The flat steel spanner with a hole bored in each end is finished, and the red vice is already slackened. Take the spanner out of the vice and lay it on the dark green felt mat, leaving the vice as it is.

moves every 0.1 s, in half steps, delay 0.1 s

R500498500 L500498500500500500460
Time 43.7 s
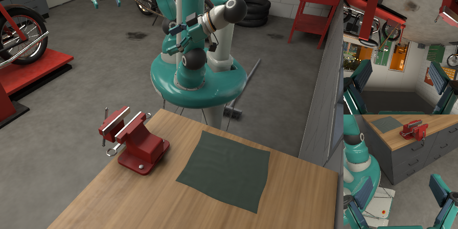C541 R422595557537544419411493455096e469559622 L494592451415550517493520402096e517551507

L495502496496504498460
L488510492490510497460
L480520486479522492460
L472532480470532488465
L468542478461542485500
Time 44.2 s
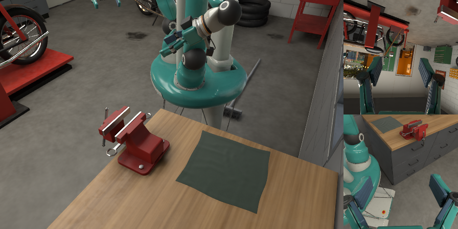C541 R421595558537544419411493455096e469559622 L490597448421558522478507403051e525551505

L468548480452550481500
L469550481446556478500
L474550481445556480500
L477550482445556480500
L479550483445556480500
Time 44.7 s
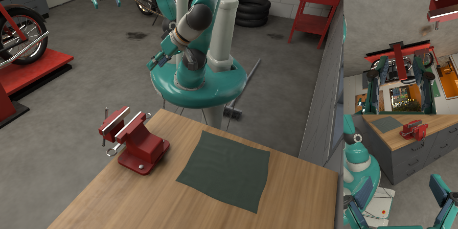C541 R421595557537544419411493455096e469559622 L482611442448582522431474433044e536553496

L481550484447556481500
L482550482447556481500
L483550480445556480500
L482550482446556478500
L482552482448554479500
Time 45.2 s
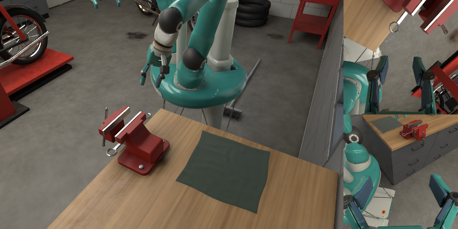C541 R421595557537544419411493455096e469559622 L477625438470595501405470489044e540554491

L484554479449554482500
L485552480454548484500
L488546483462538486500
L492536485472528489500
L495526488479520492500
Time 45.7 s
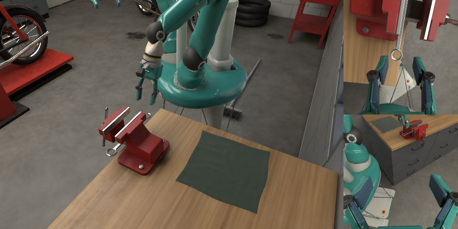C541 R421595557537544419411493455096e469559622 L472639432480594472409492540044e540555485

L497520492487514496500
L498512495492508498500
L499506497496504498500
hold
hold
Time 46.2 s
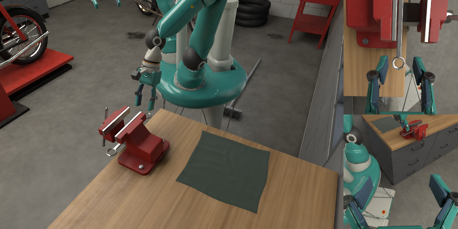C541 R421595557537544419411493455096e469559622 L471643431480591465413500550044e537555483

hold
hold
L503496499
hold
L503496499
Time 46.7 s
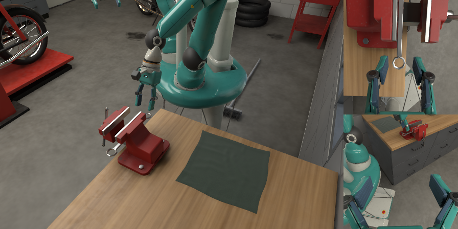C541 R421595557537544419411493455096e469559622 L471643431480591465413500550044e537555483

hold
hold
L500500500
L498512495
L497526488498500499500
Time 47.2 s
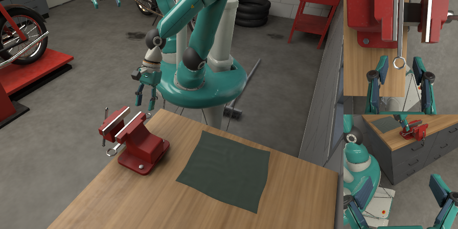C541 R421595557537544419411493455096e469559622 L471644430480591465413500550044e537555483

L494538484
L493542483
L494534486
L495524488
L497514492
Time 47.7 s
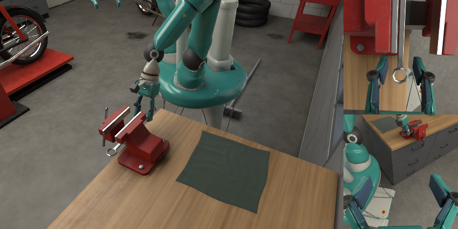C541 R421595557537544419411493455096e469559622 L469654426480591465413500550044e530556477

L499506497
L500500500
hold
L500498500
hold
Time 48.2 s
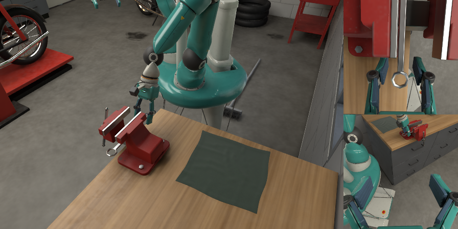C541 R421595557537544419411493455096e469559622 L469656425480591464413500549044e528556475

L500498500500500500460
L502498501500500500460
L502498501500500500460
L500498500500500500460
L500498500500500500467
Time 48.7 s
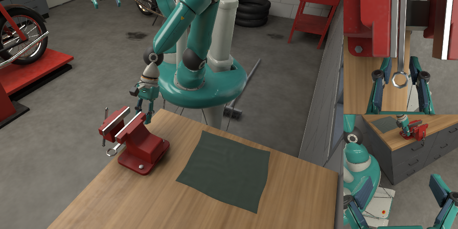C541 R421595557537544419411493455096e469559622 L469656425480591464413500549026e528556475

hold
hold
hold
hold
L500494500
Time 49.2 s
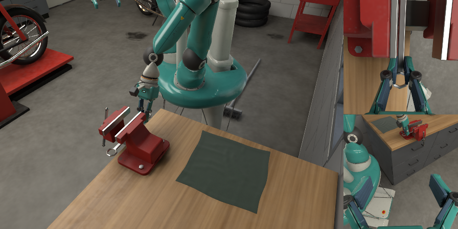C541 R421595557537544419411493455096e469559622 L469656425480591464413500550011e528556475

L499488502
L491480505
L485472508
L485462508
L488456507499500502500
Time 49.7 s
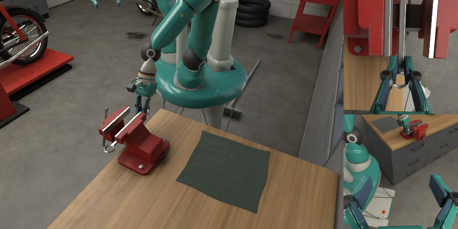C541 R421595557537544419411493455096e469559622 L466651427480591465413501549011e529556476

L494442504
L499430502
L502434501
L500450500
L501472498
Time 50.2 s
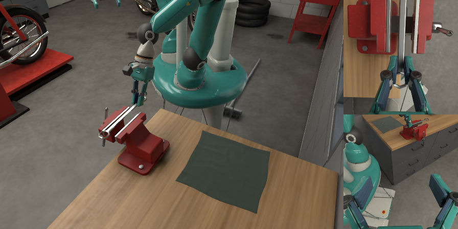C541 R421595557537544419411493455096e469559622 L465636428480591465413500549011e535556480

hold
L500496500
hold
L503496499
L517496493499496502500
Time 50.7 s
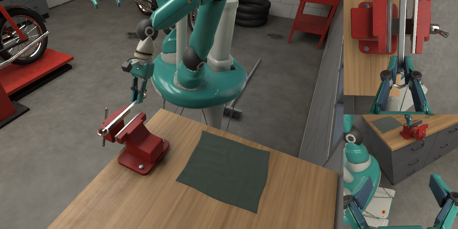C541 R421595557537544419411493455096e469559622 L465634427480591465413500549011e536556481

L535496488499492502500
L553494482500488500500
L570494474500484500500
L584496470500478500500
L592498467501474498500
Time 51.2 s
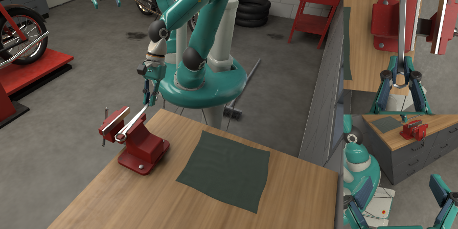C541 R421595557537544419411493455096e469559622 L479634422483591463408499540011e540555486

L594500466499470497500
L594502466498468499500
L594508466500468500500
L593512465501468498500
L592518467501468498500
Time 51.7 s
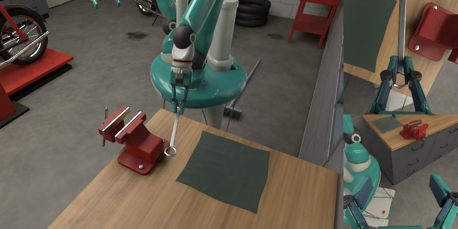C541 R421595558537544419411493455096e469559622 L507636412496592461400499509011e536553495

L589524468501468498500
L586534469501470498500
L582546469501472498500
L573558473500474500500
L562568479498478499500
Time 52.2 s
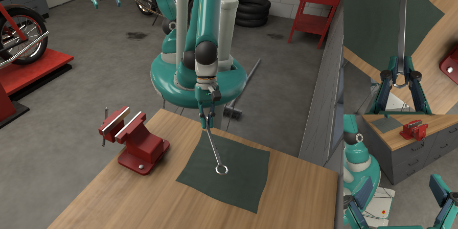C541 R421595557537544419411493455096e469559622 L528646405505593463401499484011e530553488

L545572484499486497500
L528568489
L514556494500498500500
L508544497
L504532500
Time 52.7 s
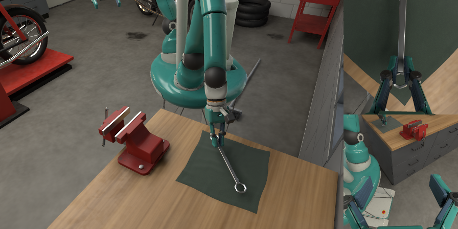C541 R421595557537544419411493455096e469559622 L537664401509593464403500475011e529557473

L502522501
L502514501
L500508500
hold
hold
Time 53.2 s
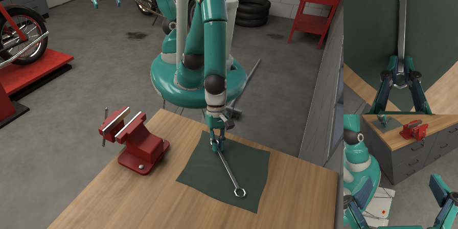C541 R421595557537544419411493455096e469559622 L538669401509593463403500475011e530560468

hold
hold
L500500500502500501532
hold
hold
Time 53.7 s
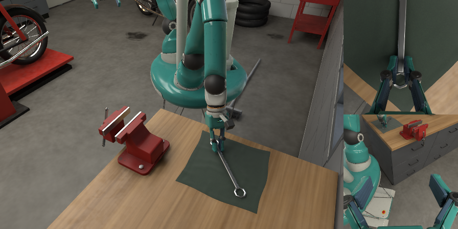C541 R421595557537544419411493455096e469559622 L538669401509593464403499475011e530560468

L500498500
hold
hold
hold
hold
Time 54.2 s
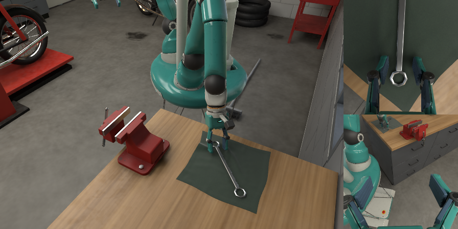C541 R421595557537544419411493455096e469559622 L538669401509593464403499475044e530560468

hold
hold
L502494501
L500486500
L498468504
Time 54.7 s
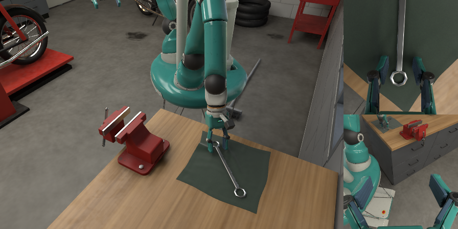C541 R421595557537544419411493455096e469559622 L538669401509593464403499475044e530560468

L497444510
L497422521
L494406530
L492408534
L491420531
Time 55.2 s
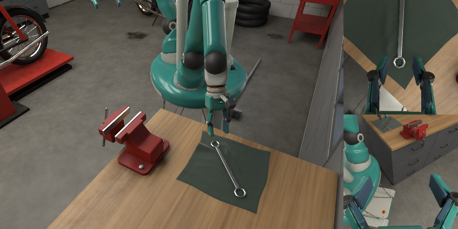C541 R421595557537544419411493455096e469559622 L536650406509593464403499475044e529554483

L492440525
L496462518
L498480508
L501490503
hold
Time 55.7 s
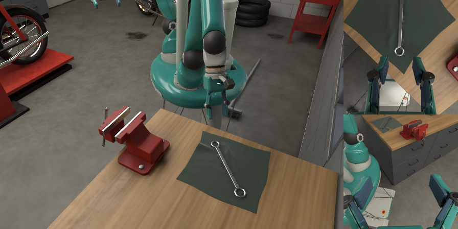C541 R421595557537544419411493455096e469559622 L535638411509593464403499475043e528552497

hold
hold
hold
hold
hold
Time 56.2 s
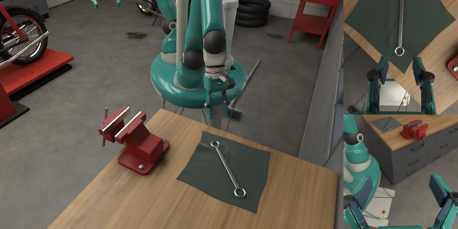C541 R421595557537544419411493455096e469559622 L535638411509593464403499475043e528552497

hold
hold
hold
L500498500
hold
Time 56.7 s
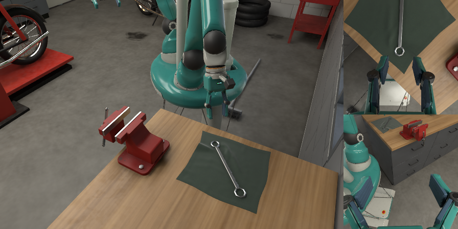C541 R421595557537544419411493455096e469559622 L535638411509593464403499475043e528552497

hold
hold
hold
hold
hold
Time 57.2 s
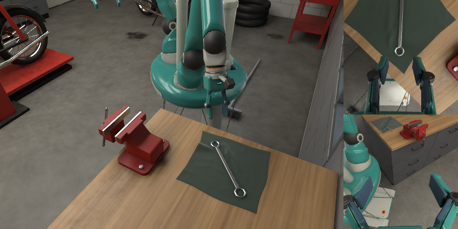C541 R421595557537544419411493455096e469559622 L535638411509593464403499475044e528552497

done
